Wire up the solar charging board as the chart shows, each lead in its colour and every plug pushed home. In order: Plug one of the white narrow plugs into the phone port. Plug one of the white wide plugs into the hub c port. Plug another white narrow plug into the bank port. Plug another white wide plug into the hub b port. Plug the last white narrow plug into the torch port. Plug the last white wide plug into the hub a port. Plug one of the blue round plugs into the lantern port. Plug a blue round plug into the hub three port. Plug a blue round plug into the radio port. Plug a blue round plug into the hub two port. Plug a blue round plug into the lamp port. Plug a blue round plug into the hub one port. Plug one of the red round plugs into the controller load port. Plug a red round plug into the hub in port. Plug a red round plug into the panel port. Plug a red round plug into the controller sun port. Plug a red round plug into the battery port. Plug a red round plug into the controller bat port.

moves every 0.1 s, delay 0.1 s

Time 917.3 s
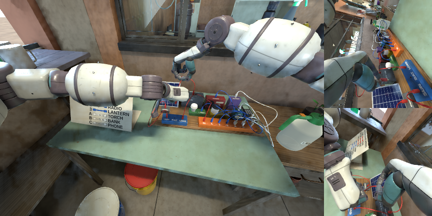C542 R523571383500600500425500566000t524548634i528564636m509556580e625540291 L519597378502569572400508495000t521453653i525432654m509446586e380542320

Lt501494498i501506498m500500496
Lt501495498i501506498m500500496
Lt500496499i500504499m500499497
Lt500497499i500503499m500499499
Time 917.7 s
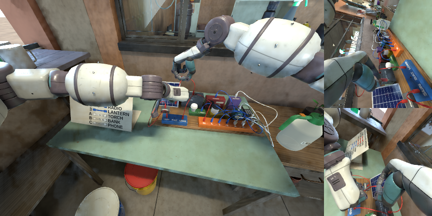C542 R523571383500600500425500566000t524548634i528564636m509556580e625540291 L519597378502569572400508495000t521453653i525432654m509446581e380542320

Lt501494498i501506498m500500501
Lt501492498i501508498m500499500
Lm500500499
Lm500499498
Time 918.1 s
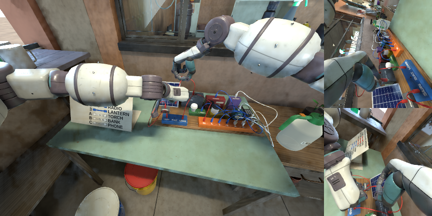C542 R523571383500600500425500566000t524548634i528564636m509556580e625540291 L519597378502569572400508495000t521453653i525432655m509445581e380542320

Lt501491497i501508497m500500498
hold
hold
Lt501493498i501506498m500500501
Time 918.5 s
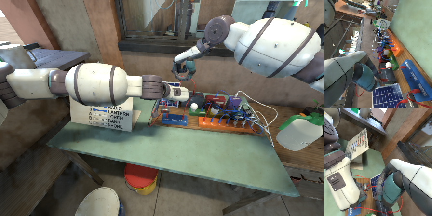C542 R523571383500600500425500566000t524548634i528564636m509556580e625540291 L519597378502569572400508495000t521453653i525433655m509444579e380542320

Lt501500499i500499499m500502504
Lt501508500i499490500m500503508
Lt500511500i498488500m500501512
Lt500511501i499488501
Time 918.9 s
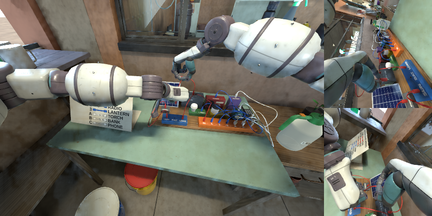C542 R523571383500600500425500566000t524548634i528564636m509556580e625540291 L519597378502569572400508495000t522457652i524427654m509447585e380542320

Lt499506501i499494501m500498505
Lt500502500i500499500m500499502
hold
L500500501t500499500
hold
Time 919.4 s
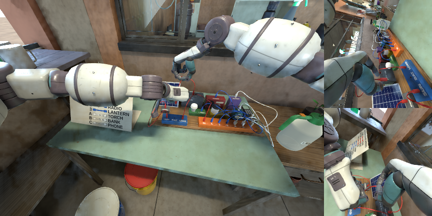C542 R523571383500600500425500566000t524548634i528564636m509556580e625540291 L519597378502569572400508495012t521465653i523420655m509446593e380542320

L500500502
L500500501
hold
hold
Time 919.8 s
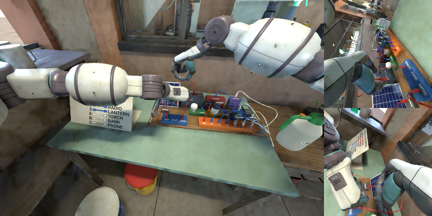C542 R523571383500600500425500566000t524548634i528564636m509556580e625540291 L519597378502569572400508495011t521464653i523420655m509446593e380542320

hold
hold
L500500501
hold
L500501501
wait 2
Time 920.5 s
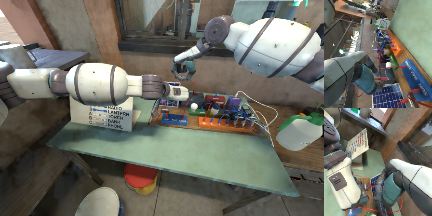C542 R523571383500600500425500566000t524548634i528564636m509556580e625540291 L519597378502569572400508495011t521464653i523420655m509446593e380542320

hold
Lt500498500i500501500
L500499500t500495500i500504500
Lt500495500
Lt500495500i500504500
Lt500495500i500504500
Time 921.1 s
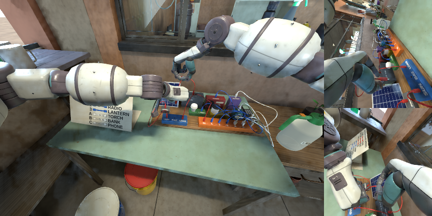C542 R523571383500600500425500566000t524548634i528564636m509556580e625540291 L519597378502569572400508495005t521460653i524423655m509446593e380542320

Lt500495500i501504500
Li501505500
Lt500497499i500503499
Lt500499500i500501500
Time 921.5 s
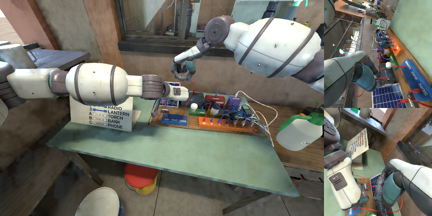C542 R523571383500600500425500566000t524548634i528564636m509556580e625540291 L519597378502569572400508495000t521455653i524428655m509445593e380542320

Lt500499500i500501500
Lt500496499i500504499m500500498
Lm500501496
hold
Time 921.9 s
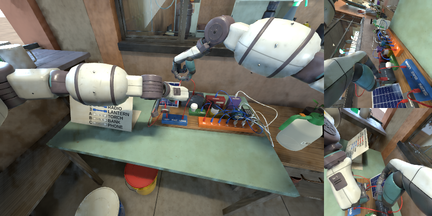C542 R523571383500600500425500566000t524548634i528564636m509556580e625540291 L519597378502569572400508495000t521454653i524429655m509445592e380542320

Lt500498499m500500496
Lm500500497
Lt500497499m500500497
Lm500500497
Lt501496499i501504499m500499497
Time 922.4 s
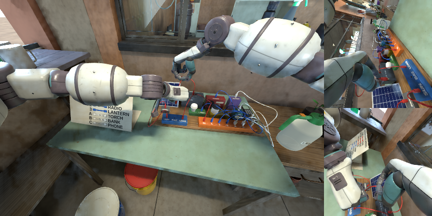C542 R523571383500600500425500566000t524548634i528564636m509556580e625540291 L519597378502569572400508495000t521453653i524430654m509446586e380542320

hold
Lm500499498
Lt500495499m500500498
hold
Lm500500498
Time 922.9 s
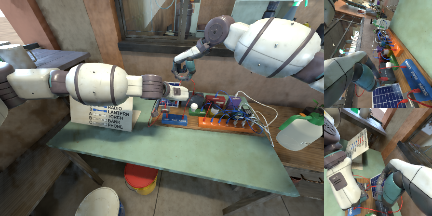C542 R523571383500600500425500566000t524548634i528564636m509556580e625540291 L519597378502569572400508495000t522453653i525430654m509445583e380542320

hold
Li500505499
hold
hold
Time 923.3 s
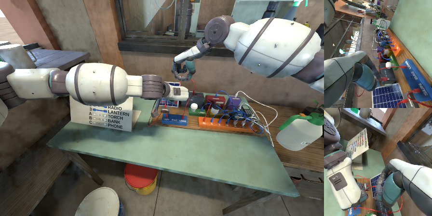C542 R523571383500600500425500566000t524548634i528564636m509556580e625540291 L519597378502569572400508495000t521453653i524430655m509445581e380542320

Lt501494498i501506498m500500499
hold
Lt501493498
Li501506498m500499499
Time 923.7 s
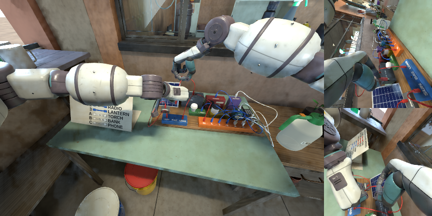C542 R523571383500600500425500566000t524548634i528564636m509556580e625540291 L519597378502569572400508495000t521453653i524431655m509445580e380542320

hold
R500502500 L500502500
R500515499 L500510498500500499500m500500499
R499530497 L499520497500500498500t501493498i501507498
R499542496 L498529497500500497500t501492498
R499544496 L498532497500500496500
